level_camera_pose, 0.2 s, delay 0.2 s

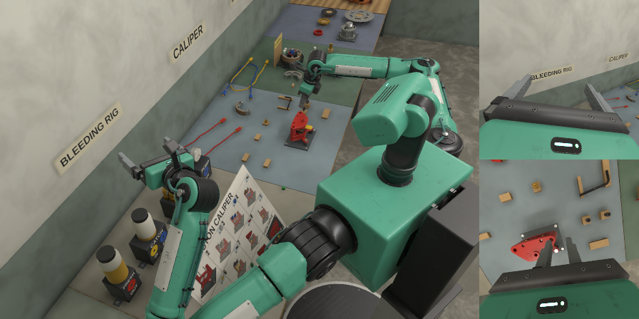R 216 958 1277, -17 98 12, 49 -2 87, 28. L -257 600 640, -66 7 75, 74 22 64, 110. Base. Camera 1099, -4 71 70, 100 6 0
R554739569483598512549498587028 L436650410434507575574522564110 B500500500

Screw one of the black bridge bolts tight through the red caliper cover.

R557741579486599498463496593028
